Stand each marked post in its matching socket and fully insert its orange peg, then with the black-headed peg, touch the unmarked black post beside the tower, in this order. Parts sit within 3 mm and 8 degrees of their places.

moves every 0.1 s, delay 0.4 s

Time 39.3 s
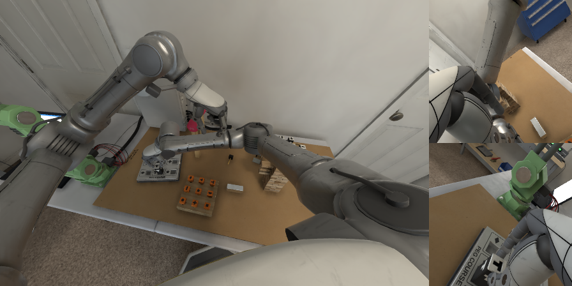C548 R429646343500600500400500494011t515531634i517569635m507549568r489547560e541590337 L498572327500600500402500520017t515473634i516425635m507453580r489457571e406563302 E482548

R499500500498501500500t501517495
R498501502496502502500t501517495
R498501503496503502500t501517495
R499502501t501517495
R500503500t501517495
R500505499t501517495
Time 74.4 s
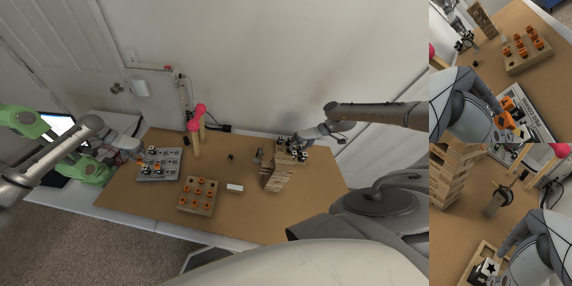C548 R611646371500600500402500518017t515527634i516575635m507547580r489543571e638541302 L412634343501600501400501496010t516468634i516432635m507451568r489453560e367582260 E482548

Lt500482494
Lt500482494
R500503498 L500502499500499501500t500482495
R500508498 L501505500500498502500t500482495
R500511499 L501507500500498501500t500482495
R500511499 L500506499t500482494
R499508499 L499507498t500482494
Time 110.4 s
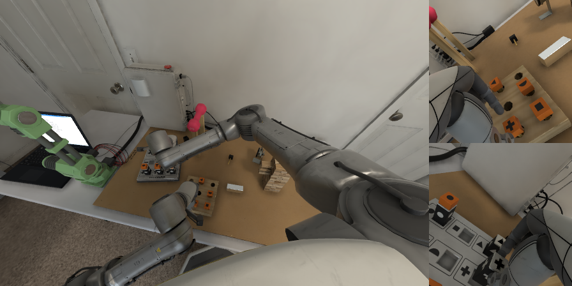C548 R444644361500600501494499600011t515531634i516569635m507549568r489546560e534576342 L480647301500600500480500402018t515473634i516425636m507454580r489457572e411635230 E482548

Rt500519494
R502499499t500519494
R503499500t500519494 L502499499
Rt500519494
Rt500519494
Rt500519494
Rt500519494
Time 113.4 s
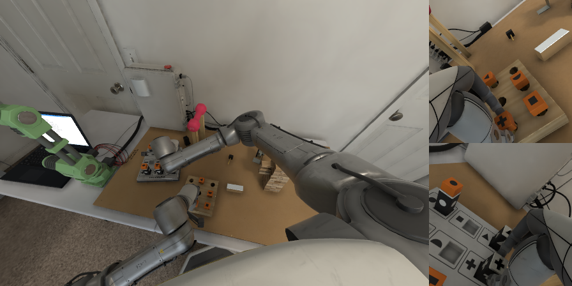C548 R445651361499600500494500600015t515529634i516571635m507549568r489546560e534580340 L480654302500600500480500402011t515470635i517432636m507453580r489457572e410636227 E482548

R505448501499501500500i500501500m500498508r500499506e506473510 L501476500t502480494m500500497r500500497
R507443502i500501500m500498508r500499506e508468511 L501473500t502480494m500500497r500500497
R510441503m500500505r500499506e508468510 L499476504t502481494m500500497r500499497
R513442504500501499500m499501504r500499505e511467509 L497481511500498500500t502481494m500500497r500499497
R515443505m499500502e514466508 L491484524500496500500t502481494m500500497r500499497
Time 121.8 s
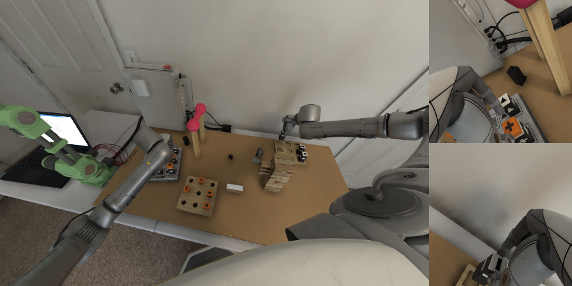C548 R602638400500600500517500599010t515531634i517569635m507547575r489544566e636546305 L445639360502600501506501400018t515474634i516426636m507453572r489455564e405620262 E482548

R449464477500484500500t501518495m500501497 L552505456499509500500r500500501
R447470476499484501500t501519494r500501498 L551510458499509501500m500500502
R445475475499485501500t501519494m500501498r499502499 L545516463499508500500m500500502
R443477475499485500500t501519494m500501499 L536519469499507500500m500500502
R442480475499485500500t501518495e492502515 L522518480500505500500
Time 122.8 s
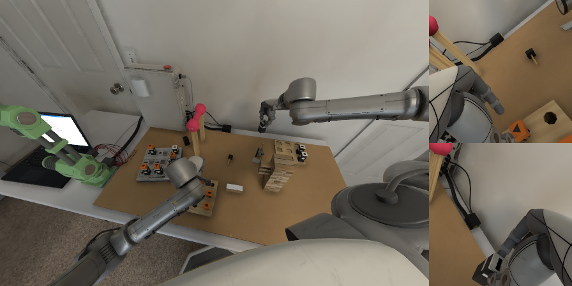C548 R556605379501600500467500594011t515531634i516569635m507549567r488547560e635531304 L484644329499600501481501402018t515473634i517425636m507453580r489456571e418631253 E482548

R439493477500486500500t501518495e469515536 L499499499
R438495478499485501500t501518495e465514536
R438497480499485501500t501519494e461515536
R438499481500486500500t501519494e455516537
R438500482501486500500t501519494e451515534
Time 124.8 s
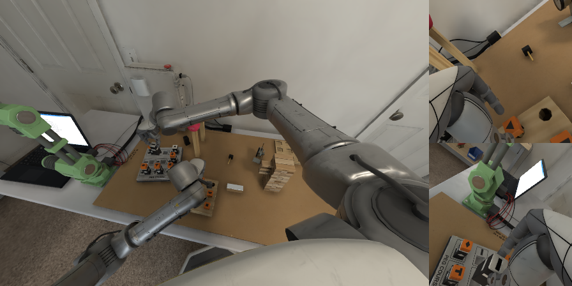C548 R429618352502600499402502517011t515531634i516569635m507549567r488547560e544556348 L485647328500600500481500402018t515473634i517425636m507453580r489456571e419631251 E482548

R492536508501495501500t501518494
R499526504501498501500t500518494
R502513502t500518495
Rt500518495
R502499500t500518495
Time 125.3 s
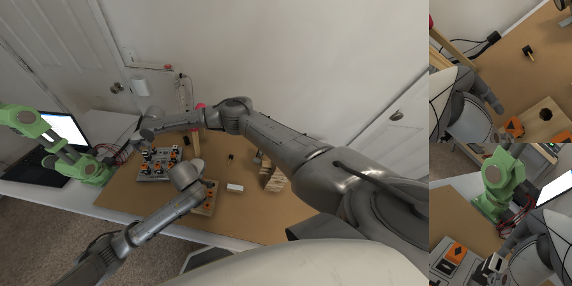C548 R412640358501600499400501496011t515531634i516569635m507549567r488547560e520567340 L485647328500600500481500402018t515473634i517425636m507453580r489456571e419631251 E482548

Rt500519494
Rt500519494
Rt500519494
R502499499t500519494
R503499499t500519494 L502499499
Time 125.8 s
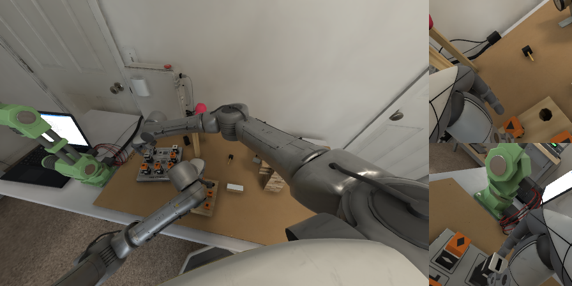C548 R411645359500600500400500495011t515531634i516569635m507549567r488547560e517571338 L485647328500600500481500402018t515473634i517425636m507453580r489456571e419631251 E482548

Rt500519494
Rt500519494
Rt500519494
Rt500519494
R500500499t500519494 L501502500500501500500
R499503499500500499500t500519494 L501507500499501500500e495497499
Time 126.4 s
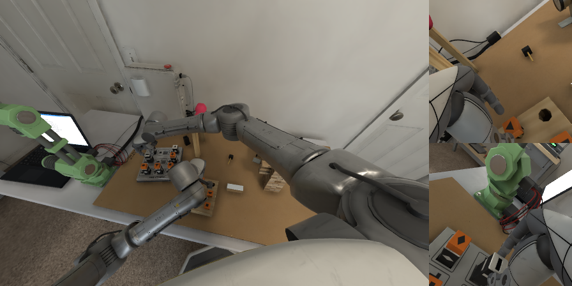C548 R412645360500600500400500495011t515531634i516569635m507549567r488547560e518571338 L485647328500600500481500402018t515473634i517425636m507453580r489456571e419631251 E482548

R499506499t500519494 L500511499
R500507499t500519494 L500512499
R501507499t500519494 L500510499
R501506499t500519494 L501506499
R501506499t500519494 L501504499
R501505499t500519494
R501503499t500519494
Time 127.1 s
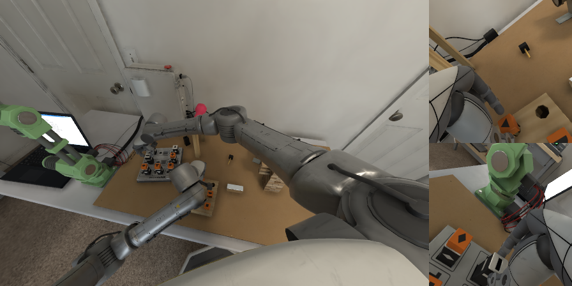C548 R411649360501600500400501495011t515531634i516569635m507549567r488547560e516573337 L485651329500600499480499402018t515473634i517425636m507453580r489456571e419632250 E482548

R501501499t500518495 L500499499
Rt500518495
Rt500518495
Rt500519494
Rt500510498i502491498 Lt501497500i500504500
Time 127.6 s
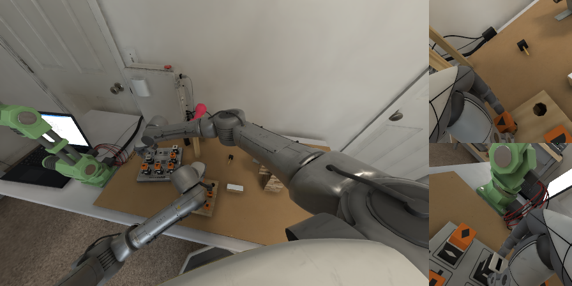C548 R411652360501600500400501495011t515531634i516569635m507549567r488547560e515575336 L485653329500600500480500402018t515473634i517425636m507453580r489456571e418632249 E482548

R501500499t500501500i500500501 Lt501495500i500506500
Rt500499500i500501500 L501500499i500506500
R501499499 L501501499t501496500i500506500
Rt500499500i500500499 Lt500498500i500504499
R501498499i500501500 Lt500491497i501510496m500500498r500500498
R501493499t500498500i500503500 L500499499t501483495i502516494m500500496r500500497
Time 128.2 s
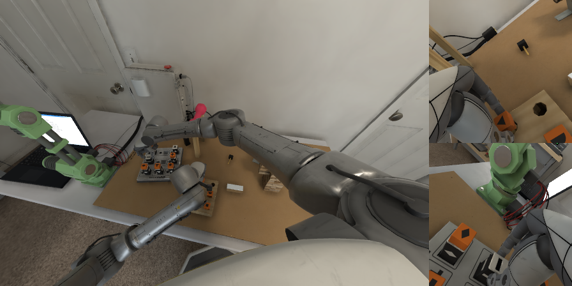C548 R411652360501600500400501495013t515530634i516570636m507549567r488547560e515575336 L485653329500600499480499402012t515470634i517429636m507453580r489456571e418632249 E482548

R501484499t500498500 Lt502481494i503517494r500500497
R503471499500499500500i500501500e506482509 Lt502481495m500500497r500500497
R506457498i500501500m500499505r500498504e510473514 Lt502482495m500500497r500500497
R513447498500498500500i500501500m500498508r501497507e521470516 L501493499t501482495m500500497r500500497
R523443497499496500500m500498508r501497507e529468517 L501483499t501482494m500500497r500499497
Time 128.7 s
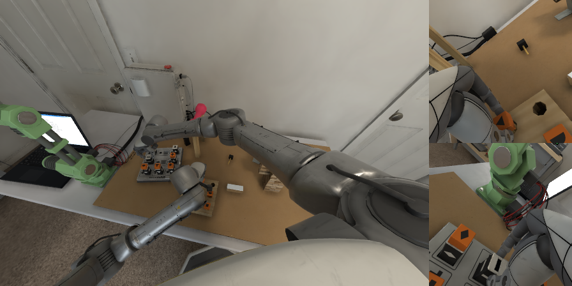C548 R411650360501600500400501495017t515528634i516572635m507549568r488547560e515575336 L485654328500600499480499402009t515468634i517433635m507453577r489456569e418632248 E482548

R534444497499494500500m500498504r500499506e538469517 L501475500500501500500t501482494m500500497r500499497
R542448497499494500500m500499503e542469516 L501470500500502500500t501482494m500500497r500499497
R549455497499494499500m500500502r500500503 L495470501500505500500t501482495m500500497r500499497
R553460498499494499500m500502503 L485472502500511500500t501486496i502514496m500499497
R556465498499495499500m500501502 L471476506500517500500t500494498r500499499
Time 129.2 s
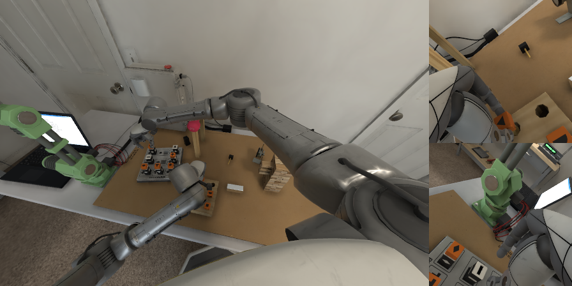C548 R418626359501600500400501491017t515527634i516574635m507546576r489544568e525561344 L485650328500600500480500402009t516468634i517433635m507452572r489456564e418632250 E482548

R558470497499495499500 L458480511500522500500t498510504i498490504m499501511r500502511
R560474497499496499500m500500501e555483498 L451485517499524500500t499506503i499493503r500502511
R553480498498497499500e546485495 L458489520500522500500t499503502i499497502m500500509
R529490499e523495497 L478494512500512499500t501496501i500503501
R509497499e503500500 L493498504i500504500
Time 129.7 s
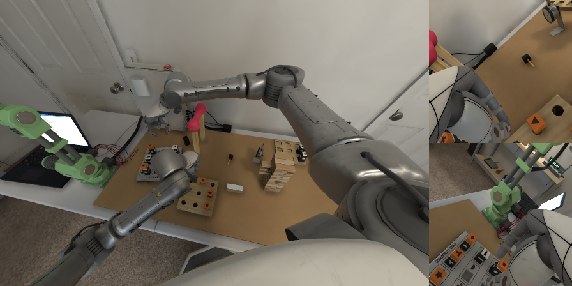C548 R444604359500600501402500482018t515527634i516574635m507547579r489544571e551547350 L477635330500600500461500408000t518457631i519444632m507452568r489454561e410626256 E482548

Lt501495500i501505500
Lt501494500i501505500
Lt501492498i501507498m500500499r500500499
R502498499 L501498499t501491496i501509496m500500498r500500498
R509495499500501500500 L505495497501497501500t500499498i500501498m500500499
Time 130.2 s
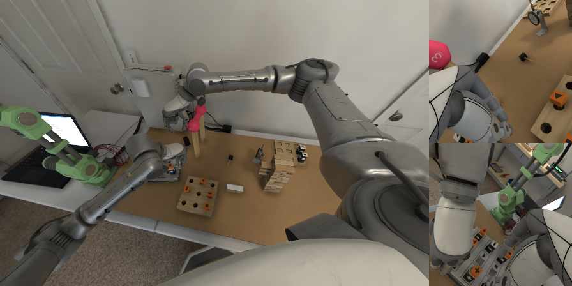C548 R461599359500600500402500478018t515527634i516574635m507546580r489544571e571542349 L463633336500600499440500420000t517459635i518441636m507453580r489456572e392615257 E482548

R519493499500502500500 L512493495502493503500t498510500i499489500m500500501r500500501
R533494500500503500500 L523495491503489505500t497517500i498483500
R546496501500504500500 L533501487504485507500i498484501
R557499501500505500500e549494483 L541511484504481508500
R563502501500505500500e553494478 L545519484504480509500i500497500
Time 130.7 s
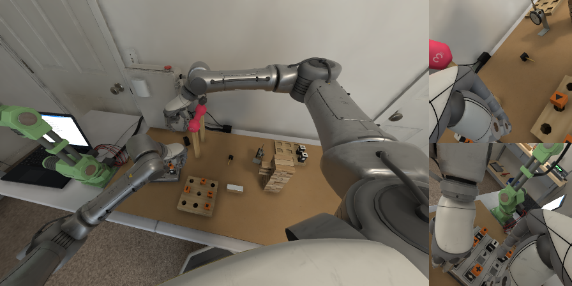C548 R464598359501600500402501479018t515527634i516574635m507546580r489544571e572542348 L464632336499600500443500418000t517457634i518443635m507453579r489456570e393615257 E482548

R564505502500504500500e553496474 L539527486504482508500
R564506502500504500500e549493471 L528530489503487507500
R562507501499505499500 L514528493501493504500
R562507502499505499500 L504521496501497502500
R562507502500504499500 L500511498
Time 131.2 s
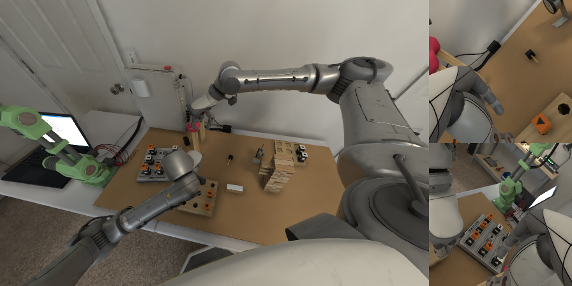C548 R490598360500600500401500487018t515527634i516574635m507546580r489544571e595539341 L482637330486599504470500405017t515473634i516426635m507453580r489456571e412624261 E482548

R563509501500504500500 L499503499500500500500
R563510502500504500500 L500499499
R563511502499504499500e525488468 L500499499
R563511502499504499500e520486470
R562512502500504499500
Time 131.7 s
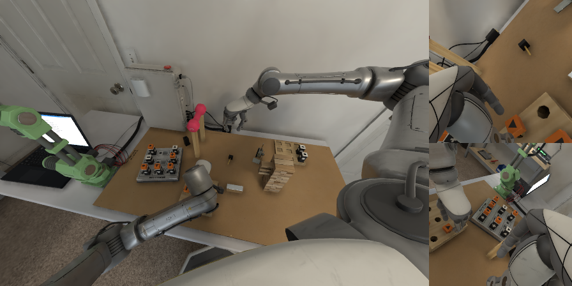C548 R524601362500600500400500495018t515527634i516574635m507546580r489544571e620534323 L487648328480598504480500402018t515473634i516426635m507453580r489456571e421629258 E482548

R561514501500504499500
R561514501500504499500
R561515502500504499500
R561517502500504499500
R560519501499504499500
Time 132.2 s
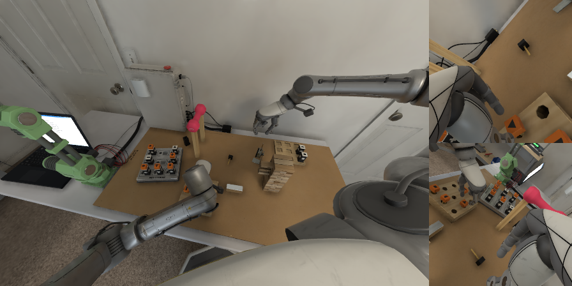C548 R557608364499600500400499503018t515527634i516574635m507546580r489544571e634528305 L487648328480598504480500402018t515473634i516426635m507453580r489456571e421629258 E482548

R559520501499504499500
R558522501500504500500
R557526501500504500500
R555530501500504499500
R550534501500504499500e498520511
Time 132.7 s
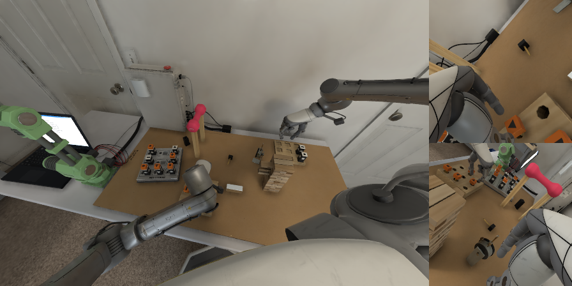C548 R589618366500600500401500510018t515527634i516574635m507546580r489544571e639525295 L487648328480598504480500402018t515473634i516426635m507453580r489456571e421629258 E482548

R540537500500503499500
R528537500500502499500
R515532499
R505522499
R500510499
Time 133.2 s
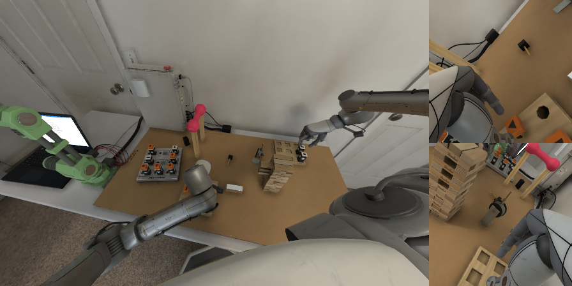C548 R618634368499600500402499517018t515527634i516574635m507546580r489544571e639531297 L486648328480598504480500402018t515473634i516426635m507453580r489456571e421629258 E482548

R498502499501501499500
hold
hold
hold
hold
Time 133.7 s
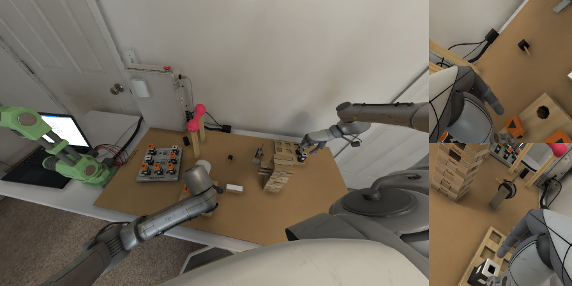C548 R624647368499600500402499519018t515527634i516574635m507546580r489544571e638542301 L486648328480598504480500402018t515473634i516426635m507453580r489456571e420629258 E482548

R498498499 L499499499
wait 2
R499500498 L499500499
R500504499500499500500 L499505499
R500509499 L499509498
R500511499500499499500 L500511498
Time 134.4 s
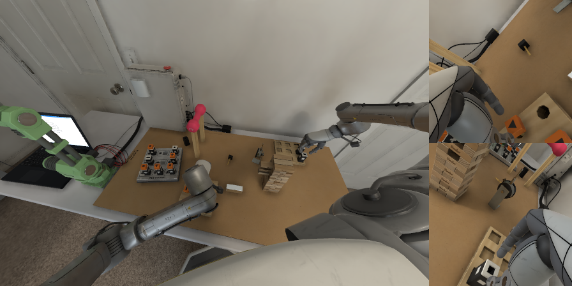C548 R624646368500600500402500519018t515527634i516574635m507546580r489544571e638541301 L486648328480598504480500402018t515473634i516426635m507453580r489456571e421629258 E482548

R500510499 L500511499
R499507499 L499509499
R499504499500500500500 L499505499
hold
hold
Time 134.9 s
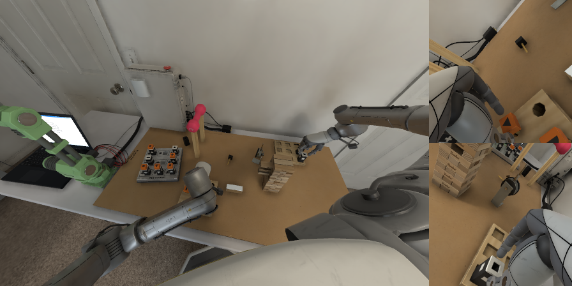C548 R624651368500600500402500518018t515527634i516574635m507546580r489544571e638544302 L486652328480598504480500402018t515473634i516426635m507453580r489456571e420629256 E482548

hold
R500499499t501503500i500497500
R500500499t501504500i500495500
R499500499t501504500i500495500
Rt501503500i500495500
Ri500496499
R499495498t500509498i501490497m500500498r500500498
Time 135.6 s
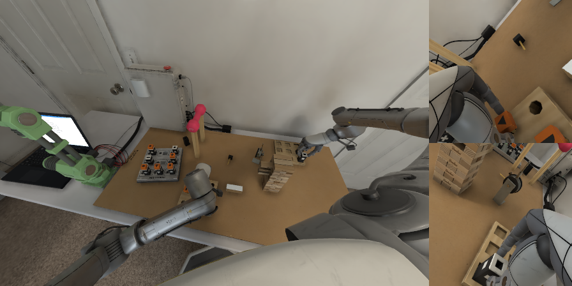C548 R624653368500600500402500518017t515527634i517574635m507546580r489544571e637546303 L486654328480598504480500402018t515473634i516426635m507453580r489456571e420630255 E482548

R499478499t501516495i502484494m500500496r500500497
R499459499t502519494i503483494r500500497
R498454498500501500500t502519495i503483495m500500497r500500497
R495459498500503500500t502518495m500500497r500500497 L499499498
R488453500500506500500t501518495m500500497r500500497
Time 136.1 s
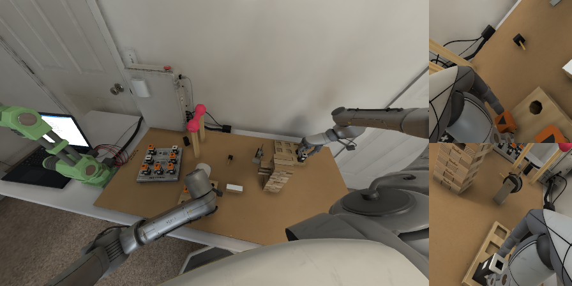C548 R624653368500600500402500518012t515530634i516569635m507547579r489544571e637546303 L486654328480598504480500402018t515473634i516426635m507453580r489456571e420630255 E482548

R479443501500508501500t501518495m500500497r500501497
R469440500500508501500t501518495i502482494m500500497r500501497
R462443500500509501500t501518495m500500497r500501497
R456447501499509500500t502518495m500500497r500501497
R452451501500509500500t501518495m500501498
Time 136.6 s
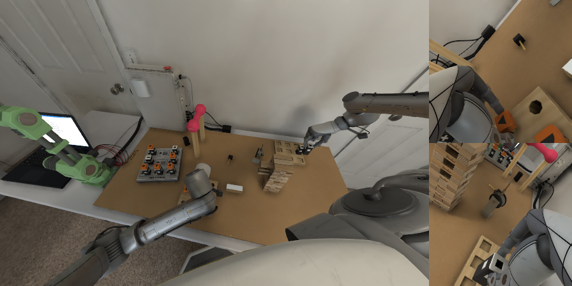C548 R622631368501600500403501522010t515531634i517569635m507547574r489544566e640531295 L486654328480598504480500402018t515473634i516426635m507453580r489456571e420630255 E482548

R449455502500510501500t501518495m500501498r500501499
R447458501500510501500t501518495m499501499r500501499
R445461501500510501500t501518494
R444464502501510501500t501518494
R442468501500510501500t501518495
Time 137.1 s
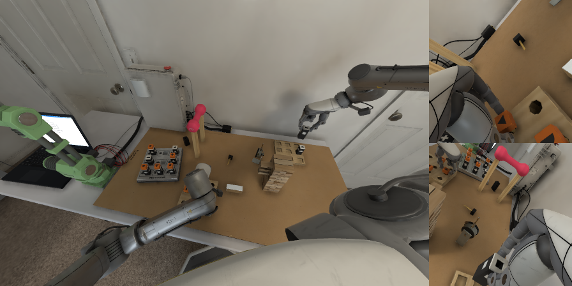C548 R602602369501600500407501538011t515531634i516569635m507547569r489545561e640515285 L486654328480598504480500402018t515473634i516426635m507453580r489456571e420630255 E482548

R441471501500510501500t501518495
R440473502500510501500t501518495
R438474502501510501500t501518495
R436477502501510501500t501518495e484525545
R435480502500511501500t501518495e476525552
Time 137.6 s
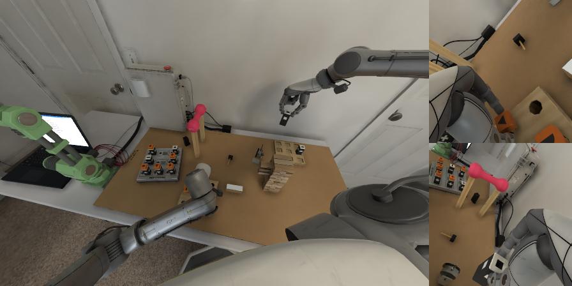C548 R573583370501600499416501554011t515531634i516569635m507548568r489546560e640514286 L486654328480598504480500402018t515473634i516426635m507453580r489456571e420630256 E482548

R434482502500511501500t501518495
R433485501500511500500t501518495
R432489501501510500500t501518494
R432493502501510500500t501518494
R433497502501511500500t501518494
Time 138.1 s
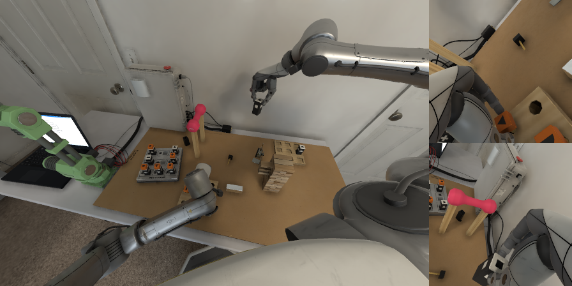C548 R540570372501600499427501569011t515531634i516569635m507548568r489546560e632525306 L486654328480598504480500402018t515473634i516426635m507453580r489456571e420630255 E482548

R432501501501511500500t501518495i503482494e436509542
R433507501501511501500t500518495
R434512502500511501500t500518495
R435517502500511500500t500518495
R437523502501510500500t500518494
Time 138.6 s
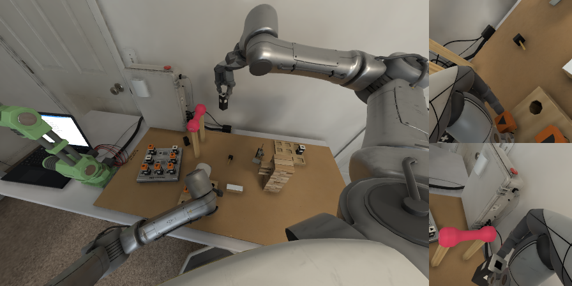C548 R505566373501600499442501582011t515531634i516569635m507548568r489546560e605535335 L487654328480598504480500402018t515473634i516426635m507453580r489456571e421630255 E482548

R440530502501510500500t500518494
R443536502501510500500t500518494
R448542502501510500500t500518495e444523500
R452547502501509500500t500518495e449525496
R457552502501508501500t500518495e453528493
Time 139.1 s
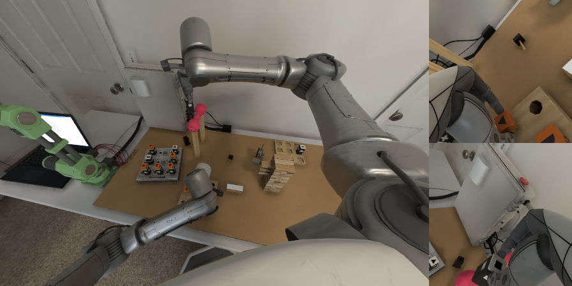C548 R471572374500600499460501591011t515531634i516569635m507548568r489546560e569540349 L487654328480598504480500402018t515473634i516426635m507453580r489456571e421630255 E482548

R462557502500508501500t500518495e456532490
R467558502500508501500t500518495e461533487
R472561502501508501500t500518494e464533485
R477564502501507501500t500518494
R483566501501506500500t500518494
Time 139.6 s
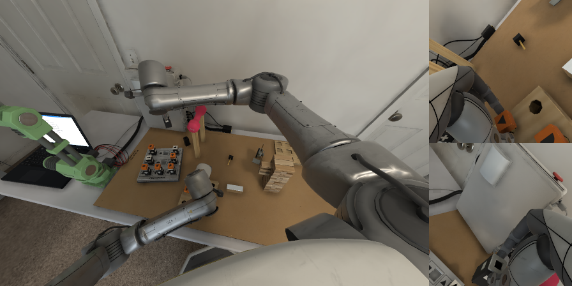C548 R443595375501600499476501597011t515531634i516569635m507548568r489546560e539553348 L487654328480598504480500402018t515473634i516426635m507453580r489456571e421630255 E482548

R489563501501505500500t500518495
R494556501500505501500t500518495e483529482
R499543500500503501500t500518495e490521487
R502530500t500518495
R504517500t500518495
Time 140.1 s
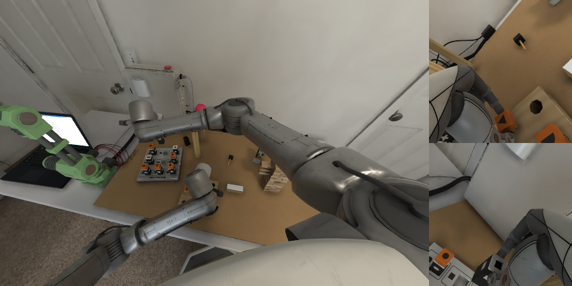C548 R428626376501600499489501599011t515531634i516569635m507548568r489546560e520569340 L487654328480598504480500402018t515473634i516426635m507453580r489456571e422630255 E482548

R503506500t500518494
Rt500518494
Rt500518494
Rt500518495
Rt500518495
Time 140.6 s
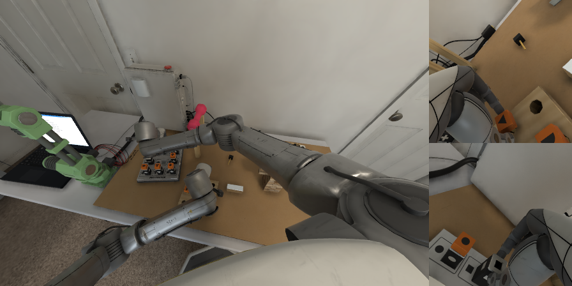C548 R426646376500600499493501600011t515531634i516569635m507548568r489546560e515579333 L487654328480598504480500402018t515473634i516426635m507453580r489456571e422630255 E482548

R502499499t500518495
R503499499t500518495
Rt500518494
Rt500518494
Rt500518494
Rt500518495
R501500500501501501500t499518495
